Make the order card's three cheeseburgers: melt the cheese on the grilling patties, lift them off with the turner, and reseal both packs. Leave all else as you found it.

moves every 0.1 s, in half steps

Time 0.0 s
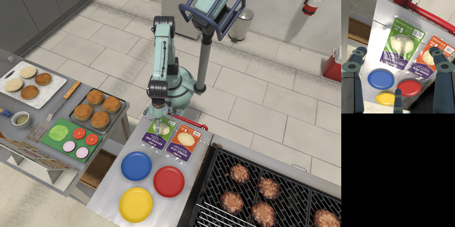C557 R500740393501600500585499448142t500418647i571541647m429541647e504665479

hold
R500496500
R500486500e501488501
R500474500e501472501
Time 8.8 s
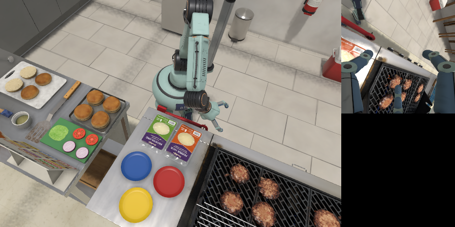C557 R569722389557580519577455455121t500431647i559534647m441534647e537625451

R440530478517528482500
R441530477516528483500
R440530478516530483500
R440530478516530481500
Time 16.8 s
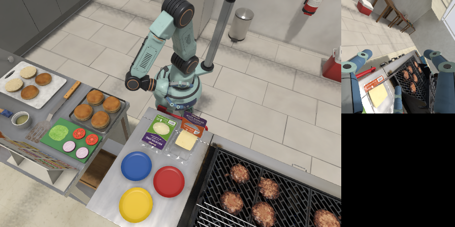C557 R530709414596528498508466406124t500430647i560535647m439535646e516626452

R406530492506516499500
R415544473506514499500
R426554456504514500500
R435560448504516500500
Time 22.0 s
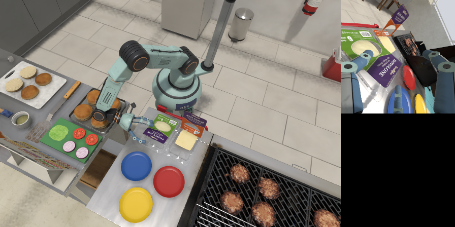C557 R487750386594526477488463408122t500431647i559534647m440534647e473664427

hold
R500500500
hold
R501496502
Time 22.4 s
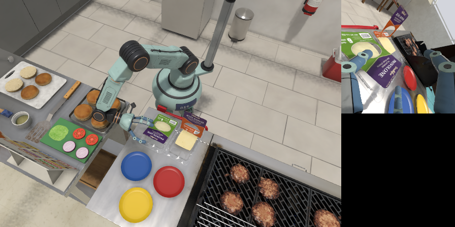C557 R487750386594526478488464408124t500430647i561535647m440535647e473664427

R510478517
R521456534500502500500
R527432544
R528416549
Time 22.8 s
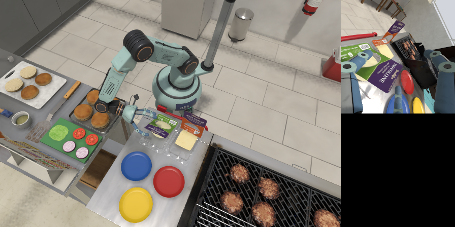C557 R492739393594526476487464408124t500430647i561535647m440535647e478655432

R529416555500500500500
R534424563
R540434576
R543446581
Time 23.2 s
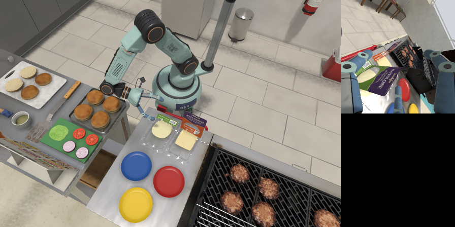C557 R499723408593526475486463408124t500430647i561535647m440535647e489640444

R546460587
R548470590
R547474588
R540472576
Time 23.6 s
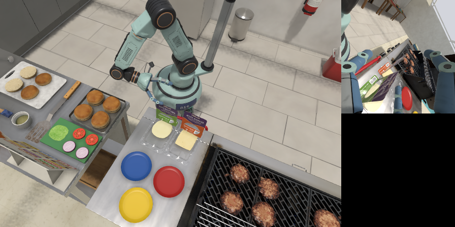C557 R509716427593526475486463408124t500430647i561535647m440535647e500631455

R521460541
R501450506
R496464493
hold
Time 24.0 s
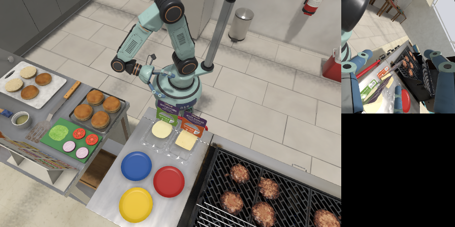C557 R511708429593526476487464408124t500430647i561535647m440535647e508627460

R499498498
hold
hold
hold
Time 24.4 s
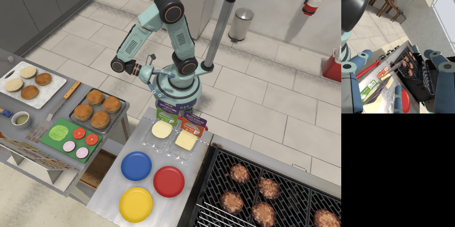C557 R510708429594526476487464408124t500430647i561535647m440535647e508627460

R496502486507510503500t500513500i490494500m510494500
R491504470517518508500
R491504463521522511500t500511500i490494500m510494500
R491504459522524512500t500505500i490494500m510494500
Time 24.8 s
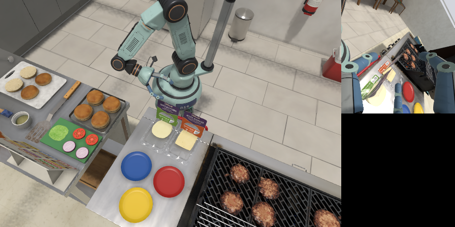C557 R509709422588535468477474406100t500443647i551529647m450529647e511626461

R489504455525526513500i490494500m510494500
R489504455525528513500t500503500i490494500m510494500
R492504456523528514500t500506500i490494500m510494500
R491504454523526514500t500508500i490494500m510494500
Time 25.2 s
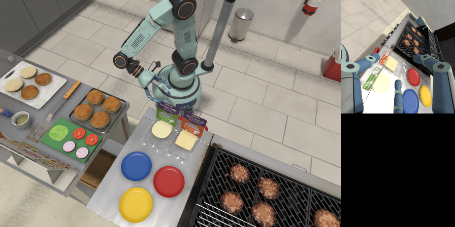C557 R507710413578548460462486408082t500446647i540523647m460523647e519624462

R489504455522526512500t500509500i490494500m510494500
R489504455522528512500t500511500i489494500m510494500
R491506459523528514500t500512500i495497500m505497500
R493508462525526513500t500512500i495497500m505497500
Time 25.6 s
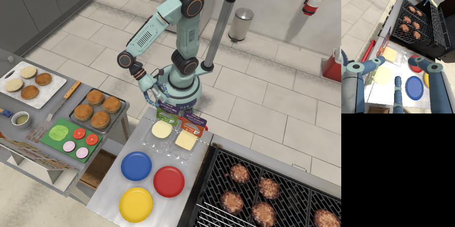C557 R504712403563564456444498417055t500461647i529517647m471517647e527622464

R493512466522526512500t500502499i497498499m503498499
R493516469523526514500t500504499i491495498m509495498
R495518473523526514500i498499499m502499499
R498520478522526512500t500507499i496498499m505498499
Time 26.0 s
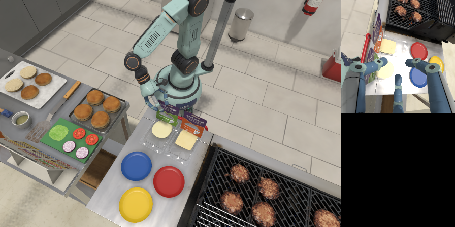C557 R502716396548577458429506430043t500466646i524514645m476513646e532622466

R499524484522528512500t500503500i503502501m497502501
R500530488525528513500t500501500i499500500m501500500
R500534493525526513500t500500501i503502501m496502501
R502536496523526514500
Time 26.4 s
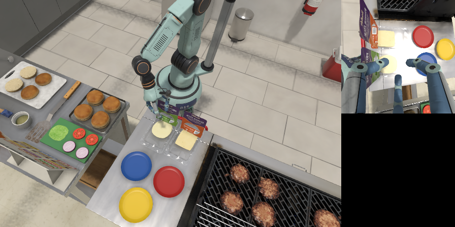C557 R502723394532588465416510447044t500468646i525515646m475515646e534622468

R504538500523526514500
R505542504525526513500
R506546506525526513500
R507546507525526513500
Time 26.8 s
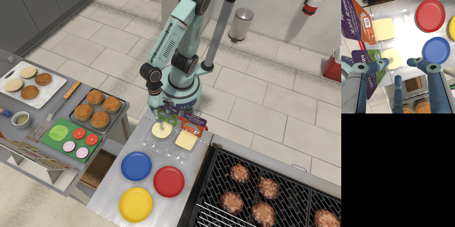C557 R503733395517596477406509466046t500469647i526516646m473515646e534622467

R507544507522526512500
R506544506522526512500
R506546506525526513500
R506544506523526511500
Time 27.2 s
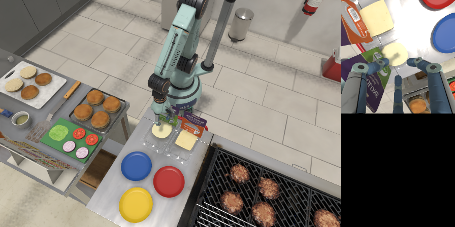C557 R504743397505600492401504486046t500469647i526516646m473516646e532623461

R503536505518522510500
R503524505512516509500
R502514503508508505500
R501504502503504501500
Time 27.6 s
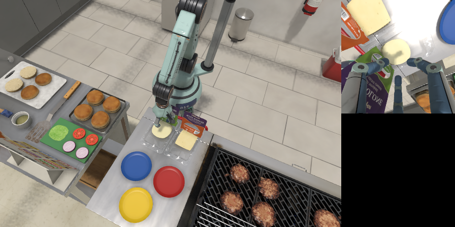C557 R504748398500600500400500496046t500469647i526516646m473516646e531624455

R500502500
hold
R500500500
hold
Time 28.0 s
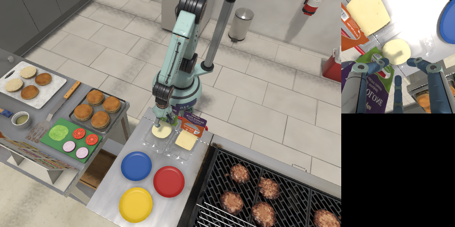C557 R504748398500600500400500496046t500469647i526516646m473516646e530624455

R501506502
R503536501
R504570502
R504590502
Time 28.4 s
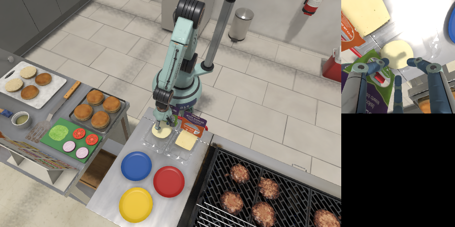C557 R505758399500600500400500496046t500469647i526516646m473516646e528626449

R503594501
R503580501
R503556501
R501528502
